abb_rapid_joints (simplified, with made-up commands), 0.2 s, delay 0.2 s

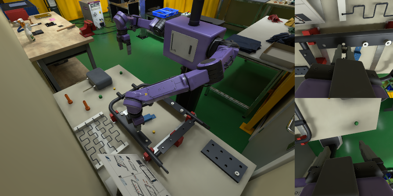R joints 150 96 50 134 -27 -138 94, 340 -350 253, 0 0 -100, 0 -100 0, 94. L joints 101 17 57 56 -38 -87 43, 639 152 116, 0 0 -100, -26 -97 0, 17. Torso joints 754. Base. Camera 848 488 750, -45 -52 -73, -75 66 -2
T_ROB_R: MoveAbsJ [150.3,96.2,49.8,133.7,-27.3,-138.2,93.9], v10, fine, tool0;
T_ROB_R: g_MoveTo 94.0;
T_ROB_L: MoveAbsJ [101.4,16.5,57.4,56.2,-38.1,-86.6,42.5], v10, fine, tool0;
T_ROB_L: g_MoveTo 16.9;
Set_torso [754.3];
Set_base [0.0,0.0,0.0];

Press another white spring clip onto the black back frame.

T_ROB_R: MoveAbsJ [150.3,96.2,49.8,133.7,-27.2,-138.3,93.9], v10, fine, tool0;
T_ROB_L: MoveAbsJ [99.1,15.6,56.1,55.1,-39.8,-83.4,41.6], v80, fine, tool0;
T_ROB_L: g_MoveTo 0.1;
Set_base [0.0,-0.1,0.0];
